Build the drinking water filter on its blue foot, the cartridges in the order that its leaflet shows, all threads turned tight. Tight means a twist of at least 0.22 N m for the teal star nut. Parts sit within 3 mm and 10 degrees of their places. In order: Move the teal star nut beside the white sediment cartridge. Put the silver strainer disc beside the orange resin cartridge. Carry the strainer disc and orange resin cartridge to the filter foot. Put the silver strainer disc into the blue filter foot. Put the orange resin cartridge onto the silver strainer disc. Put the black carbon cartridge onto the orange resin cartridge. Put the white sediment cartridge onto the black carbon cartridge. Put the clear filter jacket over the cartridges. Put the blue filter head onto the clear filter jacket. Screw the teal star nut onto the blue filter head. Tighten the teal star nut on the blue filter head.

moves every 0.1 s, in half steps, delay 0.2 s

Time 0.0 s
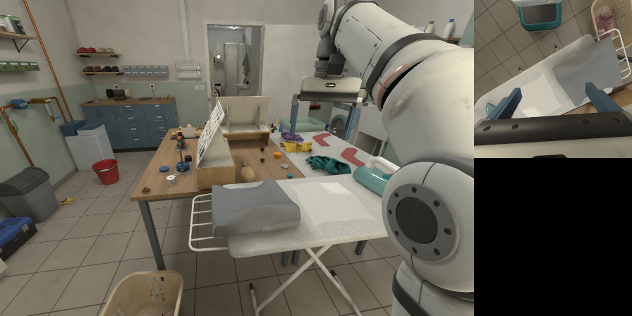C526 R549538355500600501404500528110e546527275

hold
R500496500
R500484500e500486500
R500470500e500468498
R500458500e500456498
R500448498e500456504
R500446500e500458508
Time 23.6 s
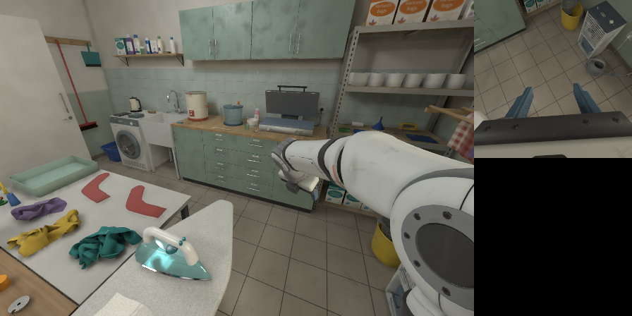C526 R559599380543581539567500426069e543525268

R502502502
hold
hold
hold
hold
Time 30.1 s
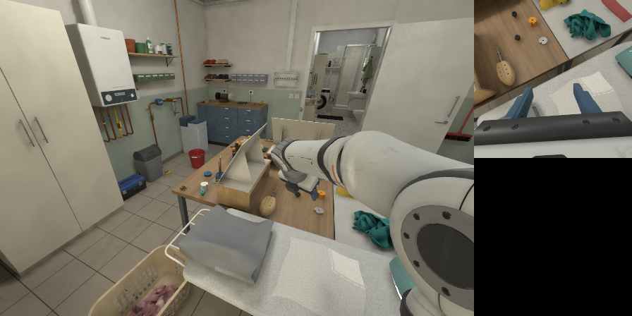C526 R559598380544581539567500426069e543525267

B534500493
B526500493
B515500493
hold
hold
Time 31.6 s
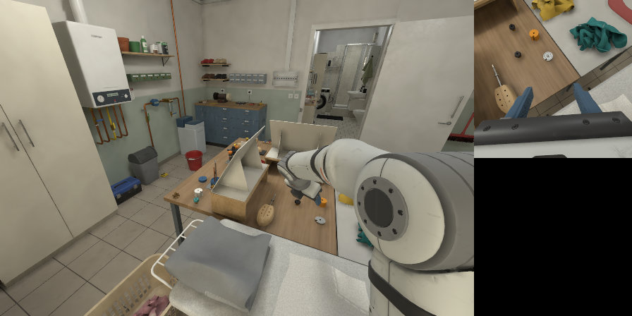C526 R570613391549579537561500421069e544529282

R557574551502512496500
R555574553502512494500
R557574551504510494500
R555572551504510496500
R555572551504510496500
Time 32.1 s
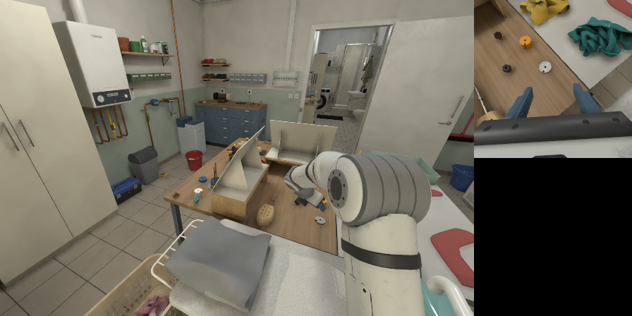C526 R585633405555576533552499415069e547539303

R555572551504510494500
R557572551504512494500
R555572551504512496500
R555572551502510496500
R551566547502508494500
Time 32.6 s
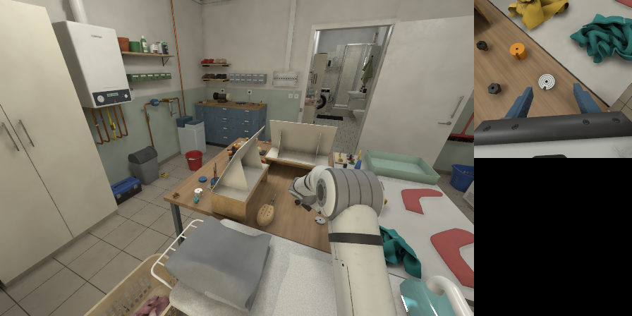C526 R599652418561573530544500410069e553556322

R540552538502508496500
R526534526502506496500
R514516512502502498500
hold
R500498500
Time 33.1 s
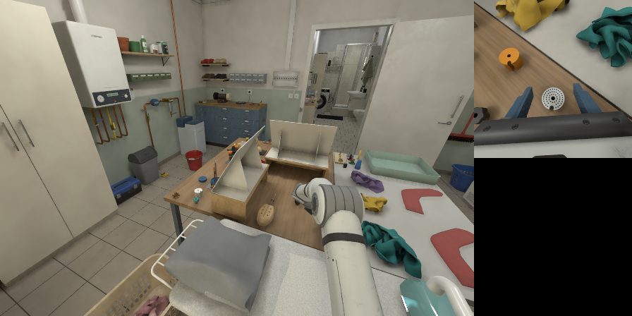C526 R610666428566571526537499407069e558574334

hold
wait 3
R498498500
hold
hold
hold
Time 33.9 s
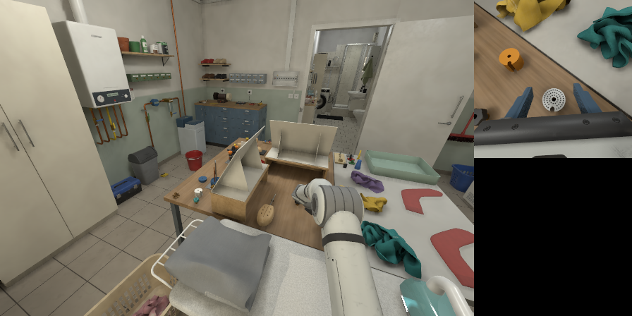C526 R610666428566571526537500407069e559575335

R500514500
R500528500
R500540500
R500540500
R500534500
R498528500
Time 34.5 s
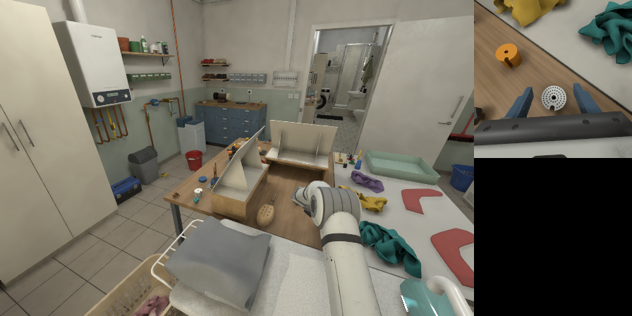C526 R610671428565571526537500407069e559578336

R500516500
R500504500
hold
R500498500500500500468
hold
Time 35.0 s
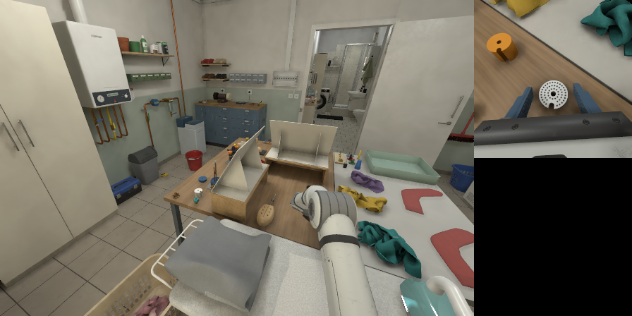C526 R610677428566571526537500407069e559582338

hold
hold
hold
hold
hold
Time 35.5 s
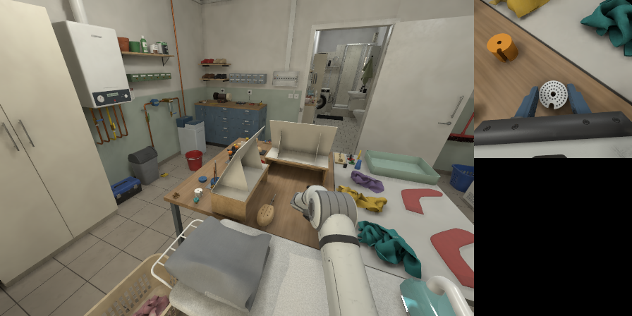C526 R610677429566571526537500407048e559582338

hold
R500484500
R502466504500498500500
R506442518502488500500
R512432534502476500500
R517430552500464500500
R521438566500456498500
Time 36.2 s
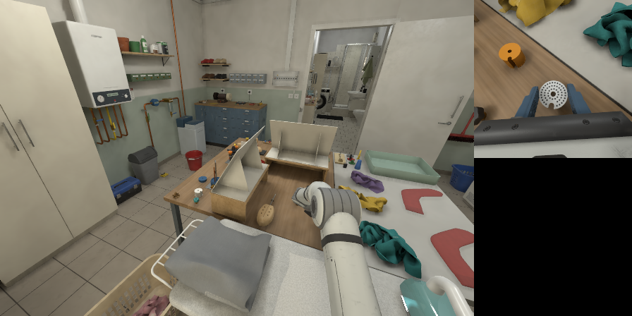C526 R611669431564571530543500410048e559578336

R525468572500452500500
R523498572500450502500
R519516558502458502500
R512516540502470500500
R506510520502484500500
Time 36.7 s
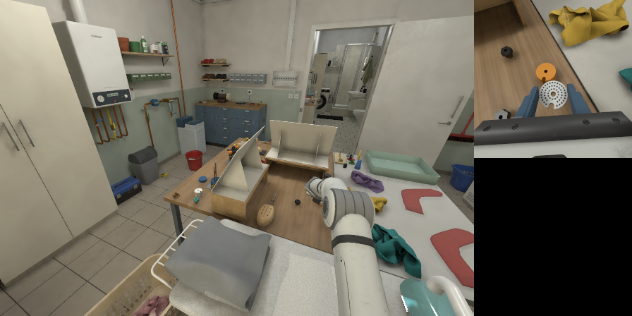C526 R616660448547571552574500433048e566578335

hold
hold
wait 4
R500502498
hold
hold
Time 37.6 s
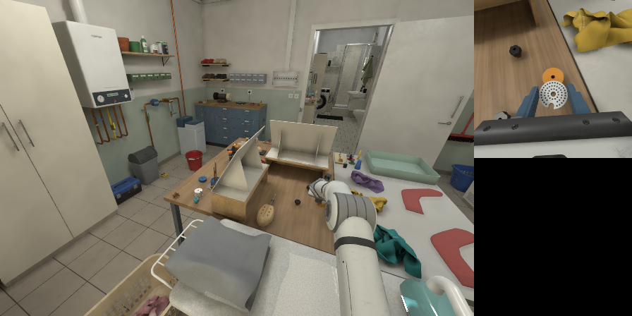C526 R617662452542570557581500441048e569582336

hold
R508504512
R518510526
R526514536
R528514538
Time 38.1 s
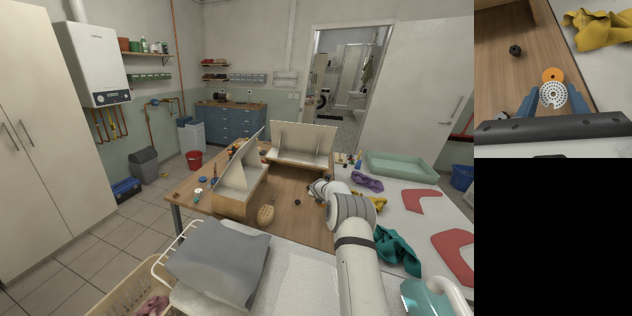C526 R618662453542570557581500441048e570584337

R524512534
R518514528
R510512516
R504512504
R500508500
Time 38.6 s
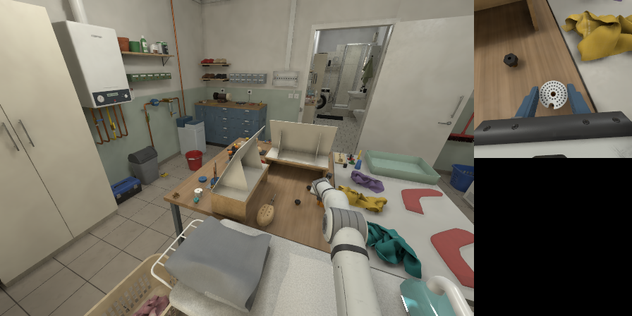C526 R624667461542571557581500441048e573601342

hold
R500500500
hold
R500500500498500500521
hold
hold
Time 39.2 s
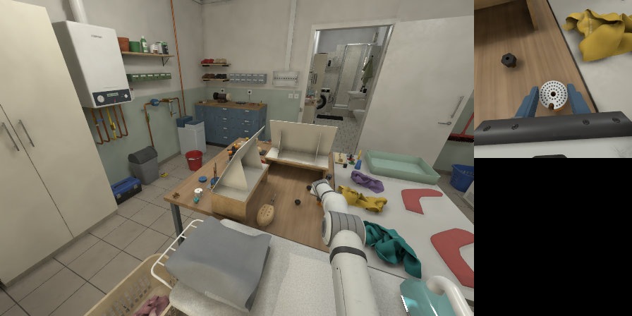C526 R624668462542570557581500441048e573603342

hold
hold
hold
R500500500
R500508500
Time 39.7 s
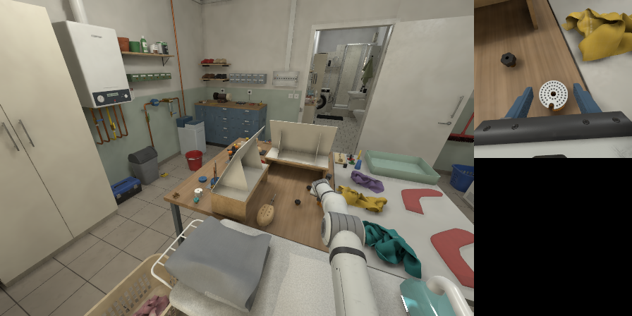C526 R624669462542571557581500441069e573604342

R500520498
R500524498
R500522500
R500512500
hold
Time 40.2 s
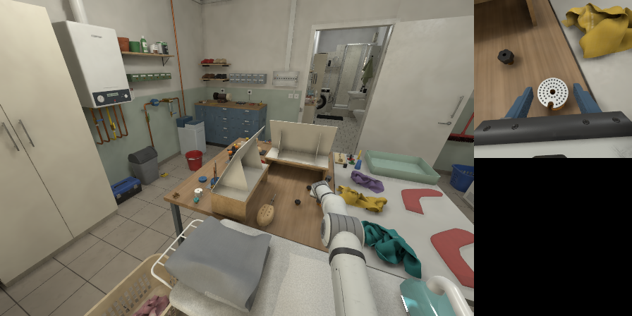C526 R624672462542571557581500441069e573606343

hold
R500500500500500500468
R500500500
hold
hold
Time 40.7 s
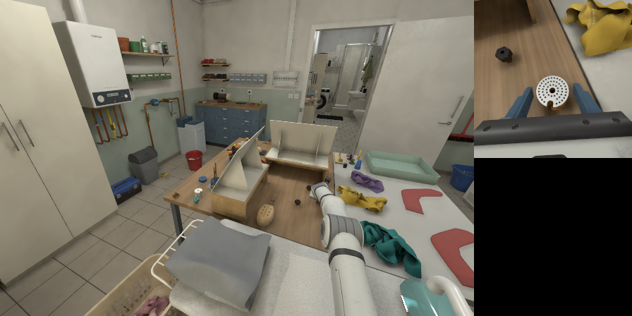C526 R624674462542571557581500441069e573607343

hold
hold
hold
hold
R500478496500502500500
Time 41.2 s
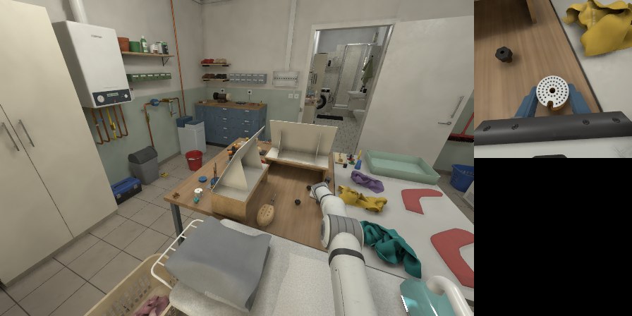C526 R624673462542571557581500441048e573607343

R500454490500506500500
R498424472502514500500
R495412450500524500500
R493410430500528500500
R493420416500530500500
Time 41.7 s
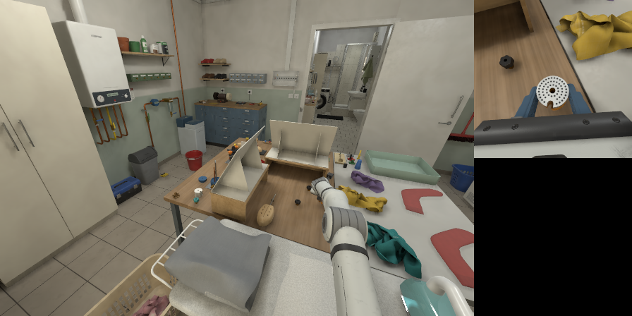C526 R624663458546570554576500435048e572598341

R491428408500528500500
R489434404498524500500
R487438402498520500500
R487442398498518500500
R485446396498518500500
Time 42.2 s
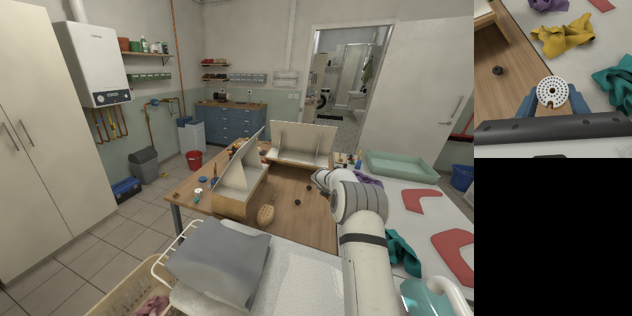C526 R622644436557570542559501420048e567569329

R485448396498518500500
R485448398500518500500
R487450396500516500500
R489450394498516500500
R491452394498516500500
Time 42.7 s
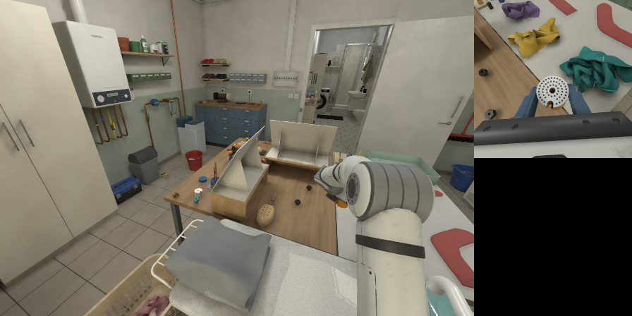C526 R618630409563570534546501411048e561547312

R493454394498518500500
R495454392500516500500
R499454392500516500500
R501456392498516500500
R501456392498516502500
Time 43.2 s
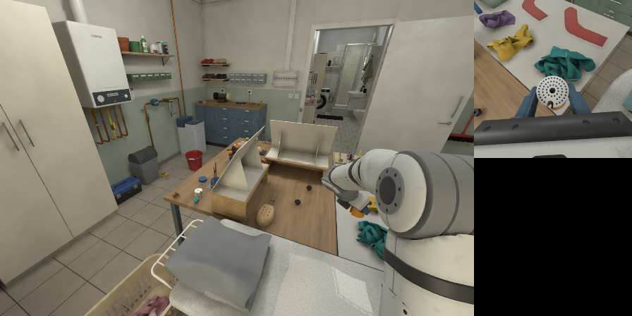C526 R616618382567570525534501406048e556533291

R503456392498516500500
R503456390500516500500
R505460392500516500500
R505462390498516500500
R505464390498516500500
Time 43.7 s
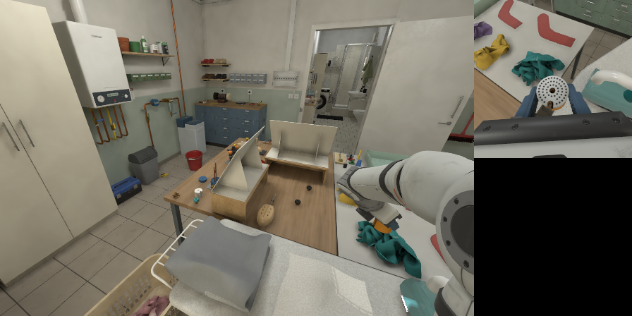C526 R617607354569570516521501402048e551525267

R505468388498516500500
R507472388498518500500
R507480388500518502500
R505488394500516502500
R503494414498514500500
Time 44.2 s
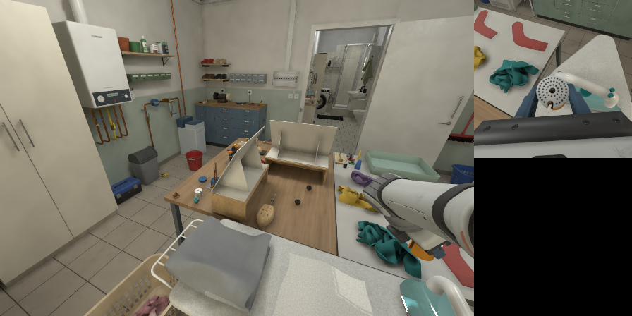C526 R619598325571570505507500400048e544523245

R503500440498510500500
R504502470
R502500488500502500500
hold
hold
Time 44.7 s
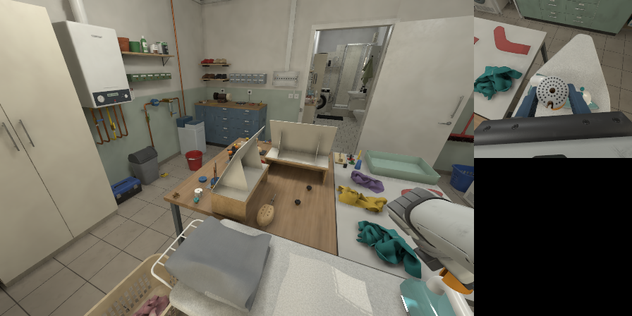C526 R620598309571571499499500400048e537525232

hold
hold
hold
R502498502
hold
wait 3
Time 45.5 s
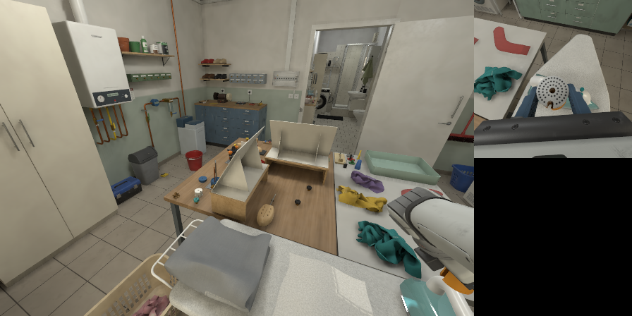C526 R620598309571571499498500400048e537525232

B499500500
B498500501
B496500501
B495500502
B493500503
B492500504
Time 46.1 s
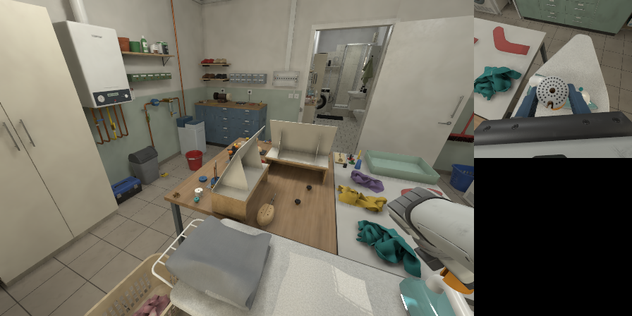C526 R620598309571571499498500400048e537525232

B491500505
B490500506
B490500507
B489500507
B489500507
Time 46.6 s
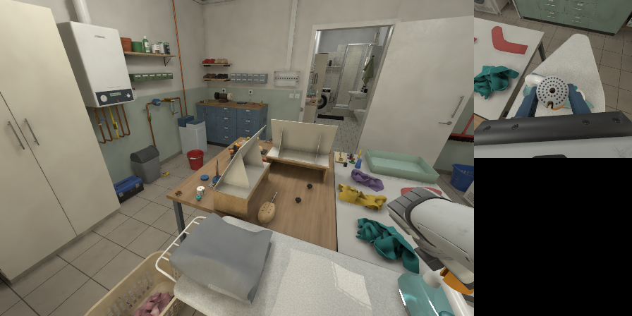C526 R620598309571571499498500400048e537525233

B490500506
B491500506
B491500506
B492500506
B493500506
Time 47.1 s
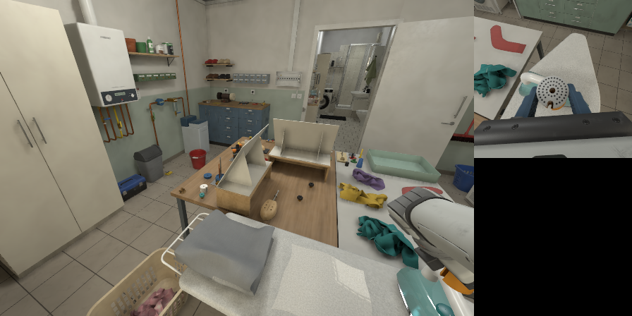C526 R620598309571571499498500400048e537525233

B495500506
B496499505
hold
hold
B499499504
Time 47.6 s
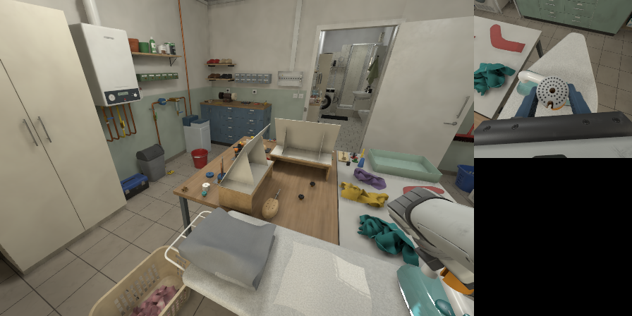C526 R620598309571571499498500400048e537525232

B497499504
B495499505
B494499505
B493499505
B491499505
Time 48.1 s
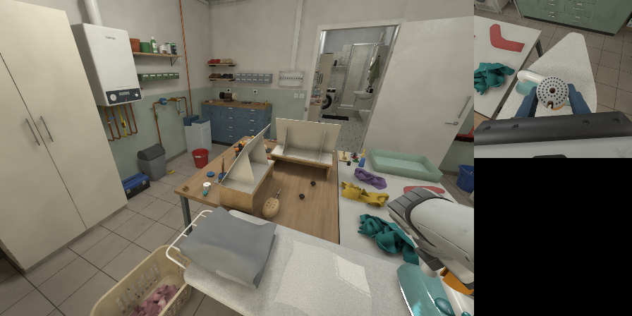C526 R620598309571571499498500400048e537525233

B490499505
B490499504
B490500504
B489499504
B489499505
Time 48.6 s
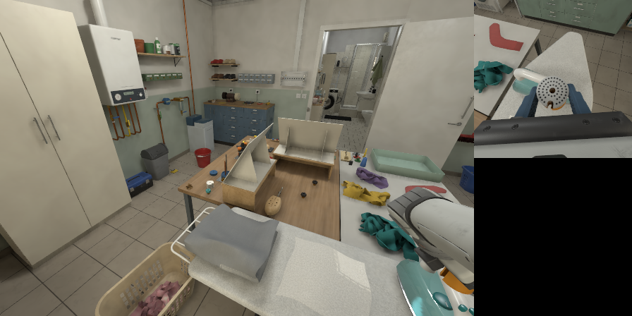C526 R620598309571571499498500400048e537525233

B490499504
B491499503
B492499503
B492499502
B493499502
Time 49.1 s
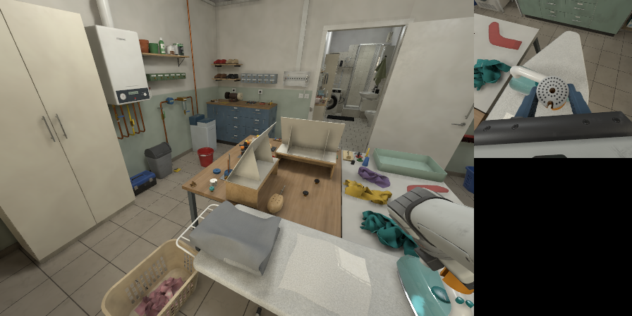C526 R620598309571571499498500400048e537525233

B495499502
hold
hold
B499499502
B497499502
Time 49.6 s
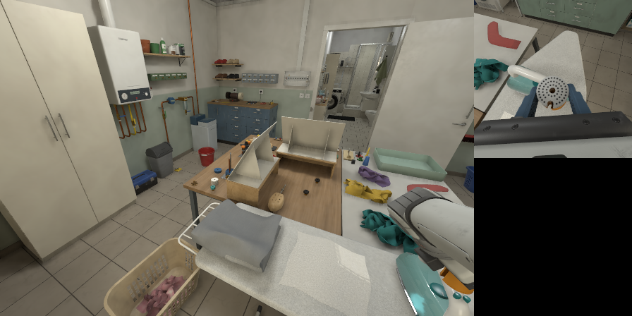C526 R620598309571571499498500400048e537525232

B496499503
B495499503
B494499504
B492499503
B491499503
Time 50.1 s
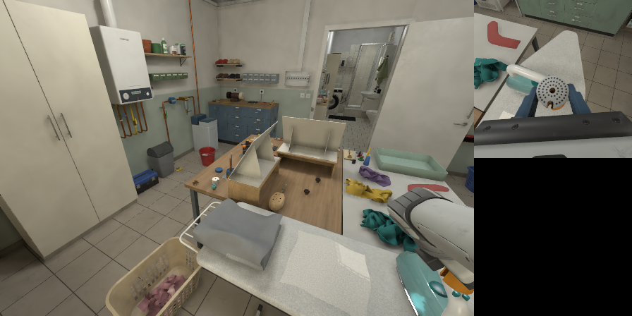C526 R620598309571571499498500400048e537525232

B490499503
B490499503
B490499502
B490499502
B489499502
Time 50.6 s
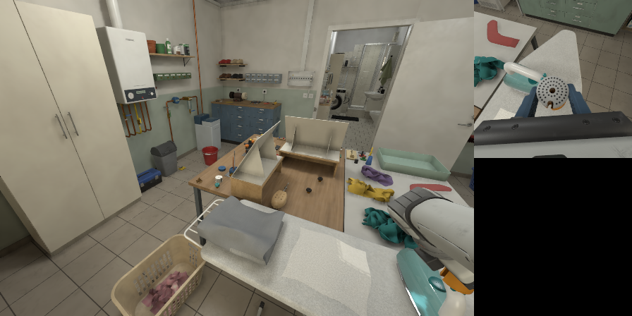C526 R620598309571571499498500400048e537525232

B490499502
B491499501
B492499502
B494499502
B495499503
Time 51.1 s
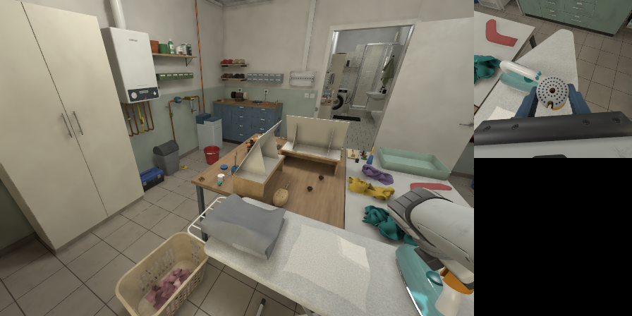C526 R620598309571571499498500400048e537525233

hold
hold
B498499502
B496499503
B494499503
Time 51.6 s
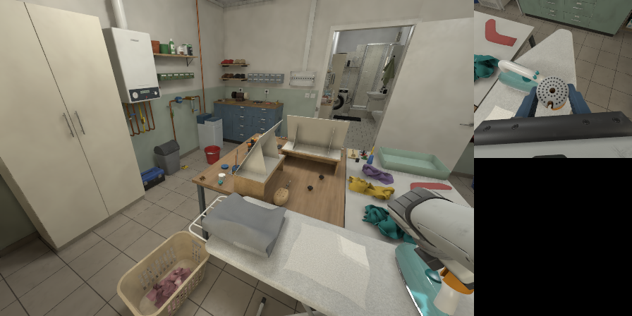C526 R620598309571571499498500400048e537525232

B492499503
B491500503
B492500502
B493500502
hold
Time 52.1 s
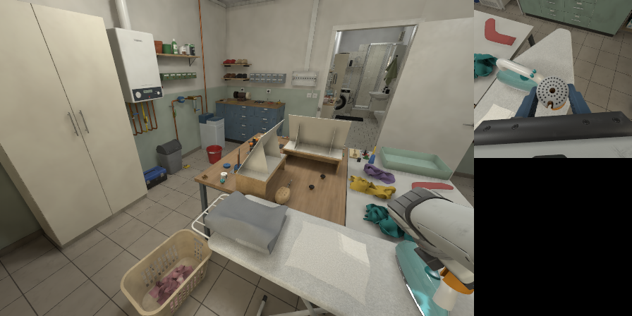C526 R620598309571571499498500400048e537525233

hold
B500500499
B500500496
B500500492
B500500487
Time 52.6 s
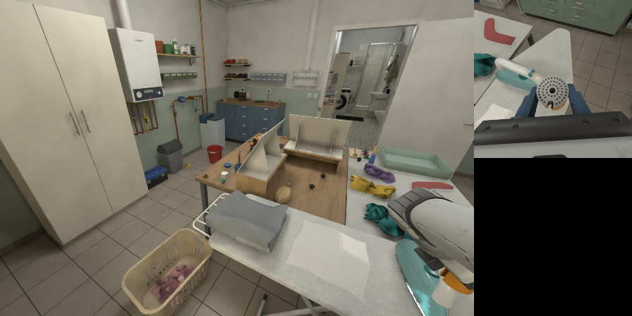C526 R620598309571571499498500400048e537525232

B500500481
B500500477
R500500498 B500500475
B500500474
B500500473
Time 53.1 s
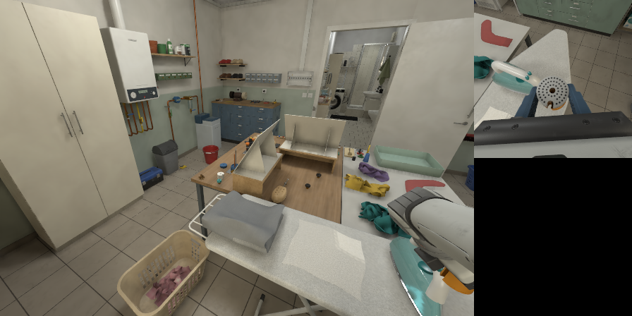C526 R620598309571571499498500400048e537525232

R500498500 B500500473
B500500473
B500500474
B499500475
B500500477
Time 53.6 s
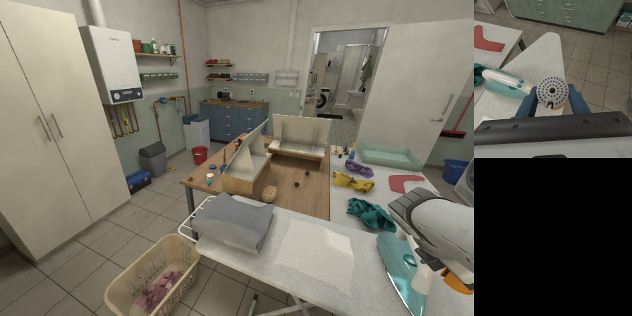C526 R620598308571571499498500400048e537525232

B500500479
B500500482
B500500486
B500500489
R500500502 B499500491
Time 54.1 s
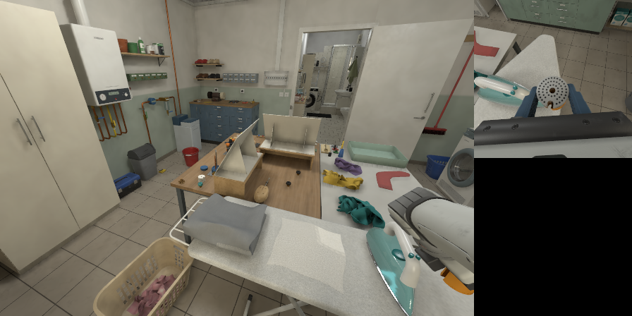C526 R620598308571571499498500400048e537525232

B500500488
B500500483
B500500475
B500500467
R500500498 B500500458
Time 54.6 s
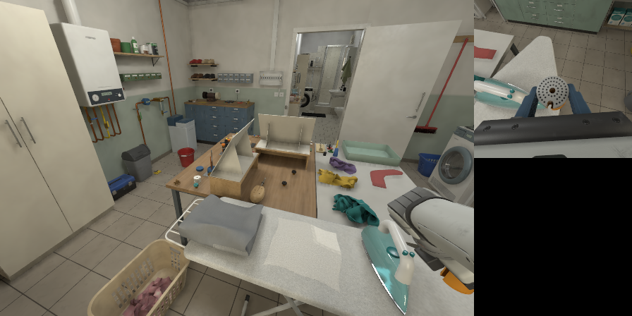C526 R620598309571571499498500400048e537525232

B500500450
B500500441
B499500433
R502500498 B499500424
B500500416
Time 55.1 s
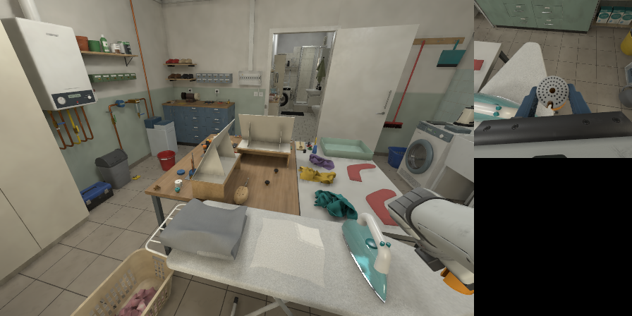C526 R620598308571571499498500400048e537525232

B500500409
R500498500500502500500 B500501400
B499501392
B499501386
B499501383
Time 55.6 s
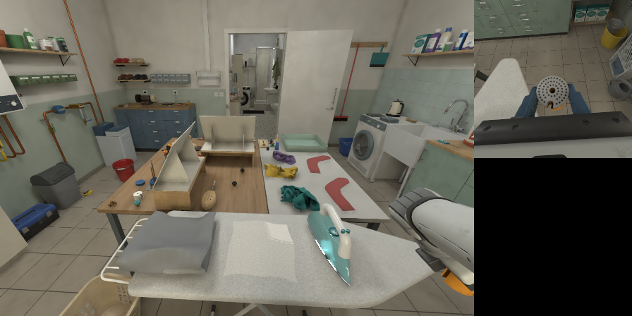C526 R620597308571571498497500400048e537525232

B499501380
B500501376
B500502377
B499503377
B501501375
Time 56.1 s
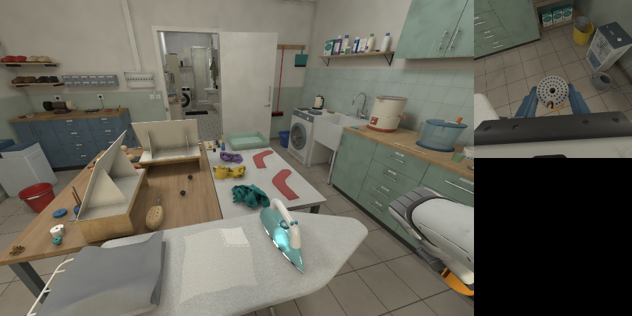C526 R620598308570571498498500400048e536525232

B500503374
B498506377
B501501383
B501500385
B495507393
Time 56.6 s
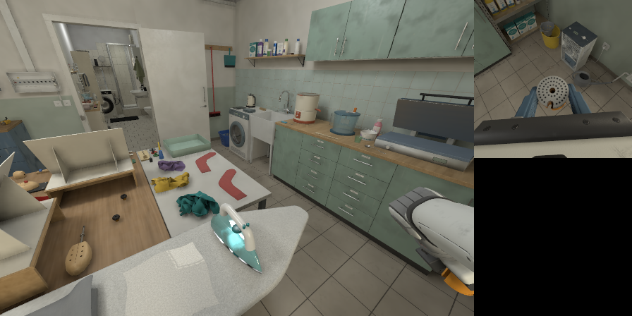C526 R621596308571570499497501400048e539524233

B498501406
B502496412
B501501410
B503501409
B505498412
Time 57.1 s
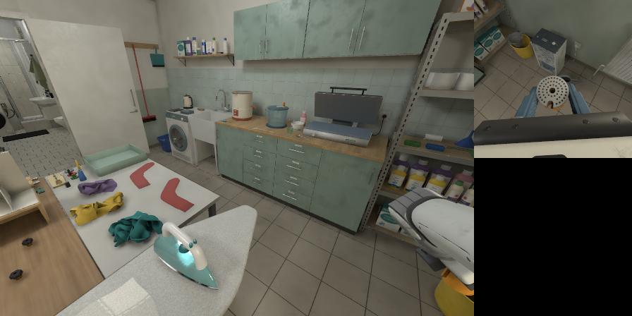C526 R620599308570572498498500400048e535525231

B503501416
B500504420
B501500430
R511506504 B500500434
B498502441
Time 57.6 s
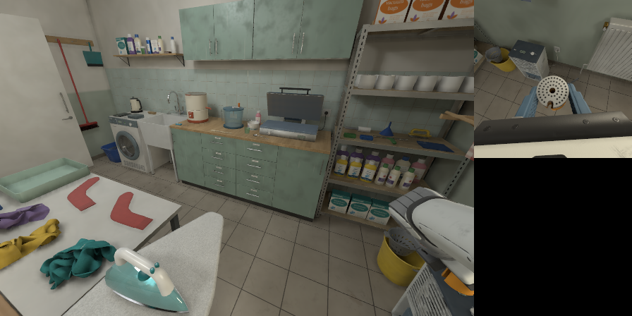C526 R621597308571570499497501400048e538524233

B500500450
B500500456
B500501464
B501500471
R500498502
